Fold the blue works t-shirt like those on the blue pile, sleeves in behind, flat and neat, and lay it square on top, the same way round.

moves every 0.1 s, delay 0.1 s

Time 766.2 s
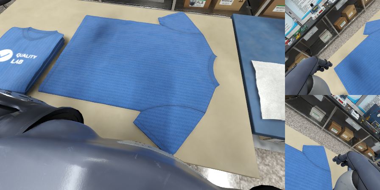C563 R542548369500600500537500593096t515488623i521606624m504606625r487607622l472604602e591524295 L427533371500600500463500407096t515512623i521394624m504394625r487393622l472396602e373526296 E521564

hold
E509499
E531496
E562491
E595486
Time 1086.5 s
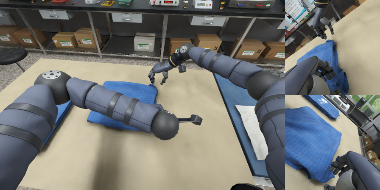C548 R523616386495600501401495517032t515523624i521571626m504570626r487571622l472573609e592560319 L515616323500600505508505400032t515477624i521430625m504430625r488429621l473427609e440557317 E493549

R501494500500500499500 L500495500499498500500
R502495499 L500496499
R501496499e501493501 L499497499500499500500
Re500495501
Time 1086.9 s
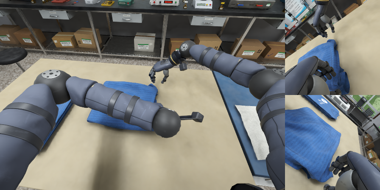C548 R523614386496600501401496517032t515523624i521571626m504570626r487571622l472573609e592559319 L515614322499600504510504401032t515477624i521430625m504430625r488429621l472427609e441557317 E493549

R500499500
hold
hold
R500503498t500504499i500497499m500498499r500498500l500498500 L501502499500501500500t500502500i500499500m500498500r500498500l500498500
R500505496t500510498i500494499m500497499 L501505498499502500500
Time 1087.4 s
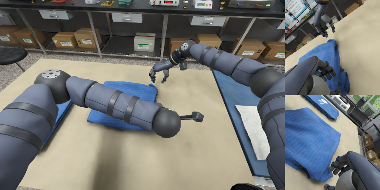C548 R523614386496600501401496517032t515523624i521571626m504570626r487571622l472573609e592558319 L515614322499600504511504401032t515477624i521430625m504430625r488429621l472427609e441557317 E493549

R501507495t500504499i500497499m500498499 L501508498499504500500i500499500
R501508495t501509498i500495499m500498499 L501509498500505500500
R500510495500500499500t500496502i500502501m500500501 L501510497500505500500e498500500
R500511495t500495501 L501511498500505500500
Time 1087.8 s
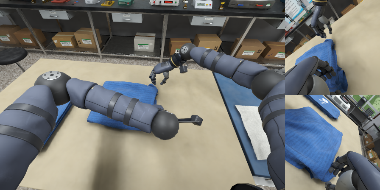C548 R524617384496600501401496517022t515530623i521566624m504568624r487569622l472571609e594559318 L515617322499600503506503400035t515478624i521429625m504428625r488428621l472426609e440558317 E493549

R500511497i500503501 L500512499500505500500
R500512499 L500512499499505499500
R500512499 L500512499
R500512500 L499512500500501500500
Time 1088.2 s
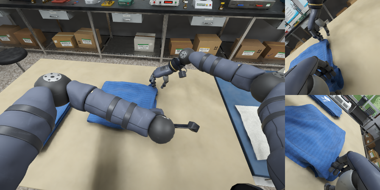C548 R524622382497600501401497517028t515525624i521568626m504568626r487569622l472571609e594562318 L516622321500600503498503400035t515478624i521429625m504428625r488428621l472426609e439559317 E493549

R500511500 L500510500501501500500
R500510500 L500509499500501500500
R500508500 L500508499
R500506500 L500506500
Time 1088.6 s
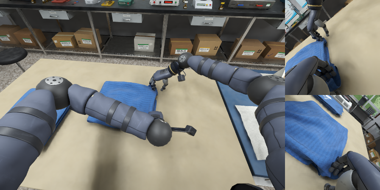C548 R524627382497600501401497517028t515525624i521568625m504568626r487569622l472571609e593564317 L516627321500600503496503400035t515478624i521429625m504428625r488428621l472426609e438562317 E493549

R500504500 L500503500
hold
L500501500500501500500
Ri500501500
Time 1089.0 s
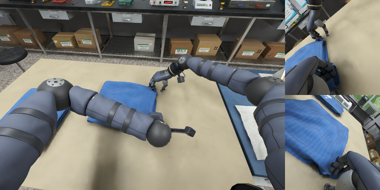C548 R524628383497600501401497517028t515525624i521568625m504568626r487569622l472571609e593565318 L516629321500600503496503400035t515478624i521429625m504428625r488428621l472426609e439563317 E493549

L500500500500500500500m500501500
hold
Rt500502500i500499500m500499499r500498500l501497500 L500501501t500499500i500501500m500500501r500503500l500503500
R500502500t500507499i500497500m500497499r500494500l501493500 Lt500493499i500504499m500501500r500506500l500506500
R499502500t500502500i500498500r500497500l500497500 L500501502t500496500i500504500m500503500r500503500l500503500
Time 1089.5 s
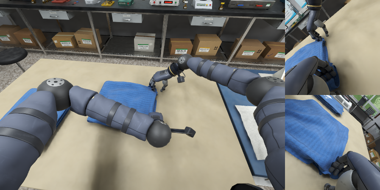C548 R524628383497600501401497517028t515525624i521568625m504568626r487568622l472571609e593565317 L516629321500600503496503400035t515478624i521429625m504428625r488428621l472426609e439563317 E493549

R498502500t500505499i500497500r500495500l500496500 Lt501491498i500504499r500505500l500505500
Rt501515496i500492498m500495499r500497500l500497500 L500501502t502479494i500511498m500506499r500504500
R499501500t500502501i500497501m500497501r500499500l500498500 Lt504465486i499519494m500510497r500505500l500504500
R499501500499500500500t500499502i500497501m500497501r500498500l500498500 L500501502t504466483i499520493m500511496l500503500
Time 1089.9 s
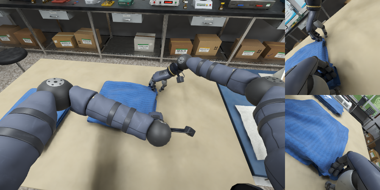C548 R523628383497600501401497517017t515532623i521564625m504564625r487563622l472565609e592565318 L516629322500600503496503400019t516468623i521435624m504432625r488433622l472432609e438563316 E493549

R499501500t499494502i500501501m500501501r500498500l500498500 L500500502t503478489i500514495m500510497r500504500l500504500
R498502500500500501500t501514495i500493497m500495498r500494500l500495500 L500500502501500500500i500515494m500507498r500504500l500505500
R498502500t504532486i499485494m500491496l500494500 Li500516494m501507498r500504500
R498501500500500501500t500502501i500498501m500496500r500497500l500497500 L500500501t502484491i499517493m501507498r500505500l500504500e501497501
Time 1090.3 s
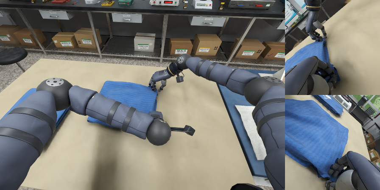C548 R522628383496600501401496517011t515534623i521559624m504561625r487560622l472562609e592566318 L516629322500600503495503400000t517449617i521441623m504440623r488438621l472437609e438563316 E493549

Rt499492503i500504502m500503502r500499500l500498500 L500500502t502485492i499516494l500503500e501496501
R499500500500500501500t501508497i500494498m500500501r500498500l500498500 L500500502501500500500t502484491i498517494m500507498r500503500l500503500
R498501500500500501500t504528486i499485494m500492497r500496500l500496500 Lt502482490i498518493m500508498r500503500l501503500
R498501500500500501500t505536479i499480491m500488495 L500501501501500500500t502481489i498519492m500509497r500503500
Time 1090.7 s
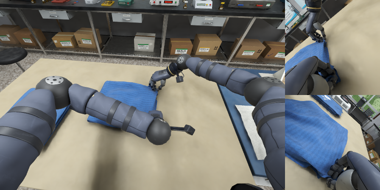C548 R521628383494600501402494517003t515539623i521557624m504558625r487556622l472558609e592566318 L516628323500600504495504400000t517449617i522442624m504442623r488443621l472441609e439561317 E493549

R499500500500500501500t505532481 Lt503479488i498520492r500503500l500503500
R500501500 L500501501501500500500t503479487i498521491m501509496r500503500
Rt506526484i497479490m501495498r500499500l500499500 L500500502t504478487l500502500
L500500502501500500500i500522490m501509496r500503500l500502500
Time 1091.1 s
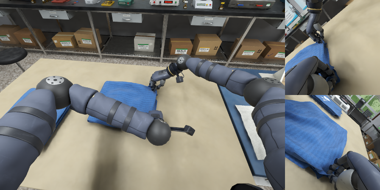C548 R521628383493600501402493517000t515550619i523557625m504551622r487553622l472555609e592566318 L516628324500600506495506400000t516449618i520443625m503444624r488445622l472444609e439562317 E493549

Ri496478490r500498500l500499500 Li497522490m501509496
Rt506525484m500493497 Lt503478486
hold
Rt505526484l500499500 Li499523489
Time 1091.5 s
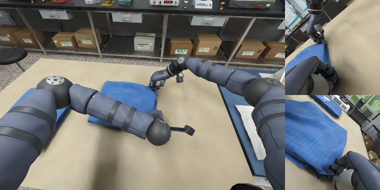C548 R521628383493600501402493517000t515550619i524557625m505551623r487551622l472554609e592566318 L516628324500600507495507400000t516448618i520442625m504445624r487447622l472446609e439561317 E493549

Ri495478490
Rr500499500
Rm501493497l501499500 Lm500509496r500501500l500501500
Rt506526484i496477490
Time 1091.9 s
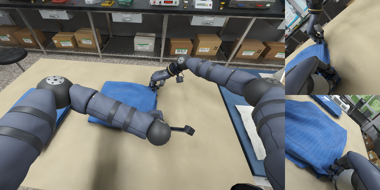C548 R521628383493600501402493517000t514551619i523557625m504550623r487550622l472553609e592566318 L516628324500600507495507400000t518447618i524443625m505445624r487447622l472446609e439561317 E493549

hold
Rt506526483i496476489r500499500l500499500
Lm501509496
R500499500 L499498500
R500496500501500501500e502495501 L499496500r500501500
R499494500 L499494500
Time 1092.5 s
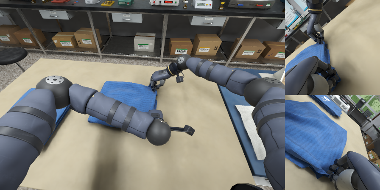C548 R521628383493600501402493517000t514551620i523557626m504550623r487549622l472551609e592566318 L516628324500600507495507400000t518447618i524444625m505446624r487448622l472447609e439561317 E493549

R499491501 L500492500
R499490501500500501500 L499490501
R499490501 L499490501
R499490501500500502500 L499490501
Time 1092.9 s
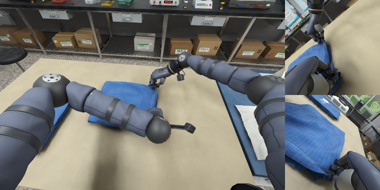C548 R521624383491600502402491516000t514551620i523557626m504550623r487549622l472551609e593564318 L515624324500600507495507400000t518447618i524444625m505446624r487448622l472447609e438560317 E493549

R498489501500500502500 L498489501
R498489501500500503500 L497489501
R497489501501500504500 L497489502500499501500
R497490502501500504500 L496490502500499502500
